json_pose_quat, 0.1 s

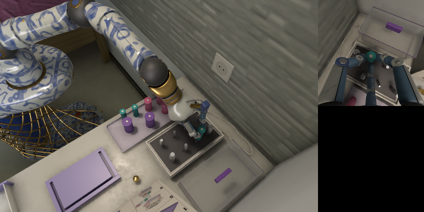R 702 -365 135, 51 -36 -78, -82 -47 -32, 18, tips 0 -19 146, 15 9 146, -13 7 145. Base. Camera 543 -632 749, 6 52 -85, 99 -13 0
{"arm": {"position": [0.702, -0.365, 0.135], "rotation": [0.014, 0.793, -0.513, 0.329], "gripper": 0.018, "thumb": [0.000, -0.019, 0.146], "index": [0.015, 0.009, 0.146], "middle": [-0.013, 0.007, 0.145]}, "base": [0.000, 0.000, 0.000]}

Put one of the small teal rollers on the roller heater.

{"arm": {"position": [0.701, -0.364, 0.113], "gripper": 0.001, "thumb": [0.000, -0.014, 0.144], "index": [0.011, 0.004, 0.143], "middle": [-0.011, 0.006, 0.144]}}
